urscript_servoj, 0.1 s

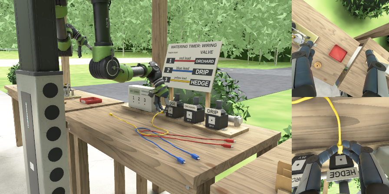R joints -10 -6 98 -36 -89 -75, 462 -215 73, 20 8 -98, 3 100 8, 8, tips 0 -14 145, 12 12 146, -12 11 146. L joints 58 36 87 61 -114 80, 511 656 386, 46 9 -88, 43 -90 12, 126, tips 0 75 145, 12 -74 147, -12 -74 147. Torso joints 809. Base. Camera -496 -1077 373, 68 71 -17, 72 -69 -1
servoj([-0.1692, -0.1011, 1.7036, -0.6362, -1.5608, -1.3026]) # right
rq_move(239) # right
set_thumb([0.000, -0.014, 0.145]) # right
set_index([0.012, 0.012, 0.146]) # right
set_middle([-0.012, 0.011, 0.146]) # right
servoj([1.0138, 0.6344, 1.5123, 1.0584, -1.9884, 1.3968]) # left
rq_move(0) # left
set_thumb([0.000, 0.075, 0.145]) # left
set_index([0.012, -0.074, 0.147]) # left
set_middle([-0.012, -0.074, 0.147]) # left
set_torso([0.809])
set_base([0.000, 0.000, 0.0000])

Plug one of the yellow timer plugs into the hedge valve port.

servoj([-0.1702, -0.1010, 1.7031, -0.6383, -1.5609, -1.3017]) # right
rq_move(255) # right
set_thumb([0.000, 0.002, 0.138]) # right
set_index([0.012, -0.003, 0.140]) # right
set_middle([-0.012, -0.003, 0.140]) # right
set_base([0.000, 0.000, 0.0001])
